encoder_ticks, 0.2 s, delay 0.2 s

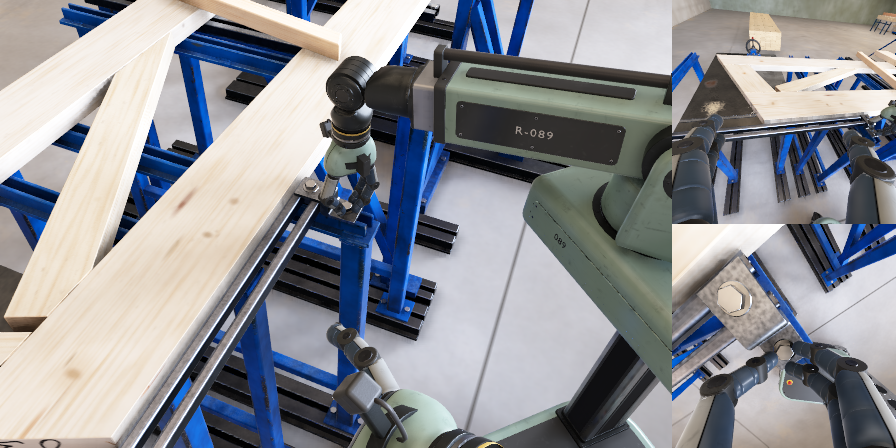R joints 48 82 15 0 -82 120, 338 -491 57, 0 0 -100, -98 -21 0, 11, tips 0 -15 145, 12 18 147, -12 8 144. L joints -4 103 19 51 -68 34, 586 -43 346, 45 -76 -48, -84 -54 5, 126, tips 0 75 145, 12 -74 147, -12 -74 147. Torso joints 677. Camera 634 165 782, -26 -63 -73, -93 37 1
2594,2982,15,2046,1113,3414,11,0,-15,145,12,18,147,-12,8,144,2005,3222,19,2634,1276,2430,126,0,75,145,12,-74,147,-12,-74,147,677

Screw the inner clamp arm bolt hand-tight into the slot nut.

2601,2982,13,2046,1114,2888,18,0,-18,145,12,19,147,-12,15,145,2005,3222,19,2634,1276,2430,126,0,75,145,12,-74,147,-12,-74,147,677
